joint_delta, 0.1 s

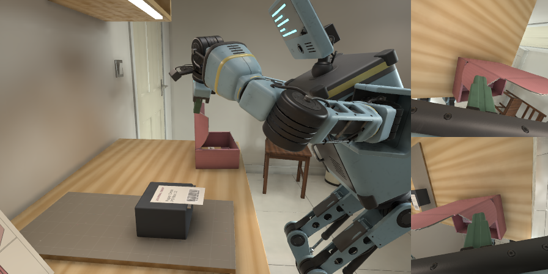R joints 129 44 -72 79 113 -90 38, 593 -214 1083, 10 52 -85, 8 -85 -51, 0. L joints 125 38 -66 92 103 -85 65, 564 124 1083, 18 -50 -85, 8 -85 51, 0. Torso joints 355. Base. Camera 503 926 1228, 4 -96 -29, -100 -4 1

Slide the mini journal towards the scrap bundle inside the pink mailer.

R454506508466558522453500 L442524520494540553450500 T501 B500500500
